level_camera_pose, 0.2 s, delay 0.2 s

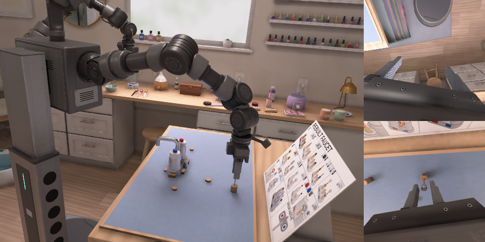R 226 530 884, 0 100 0, -5 0 -100, 29. L -278 319 1589, 0 100 0, -83 0 56, 110. Base. Camera 619, 2 36 93, 100 -6 0
R557633471500600500495500400029 L431580647500600500417500556110 B500500500

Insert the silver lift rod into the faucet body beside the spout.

R557633471500600500495500400000
